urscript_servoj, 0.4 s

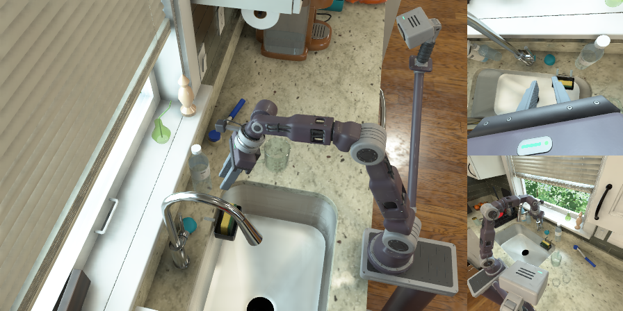R joints 12 22 10 76 12 62 -25, 593 -29 263, 38 22 -90, 32 -94 -9, 32. Camera 372 629 1288, 17 -58 -80, -97 -23 -4
servoj([0.2136, 0.3779, 0.1746, 1.3200, 0.2033, 1.0791, -0.4333])
rq_move(180)

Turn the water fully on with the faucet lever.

servoj([0.1159, 0.5384, 0.2200, 1.2447, 0.2045, 0.8875, -0.4258])
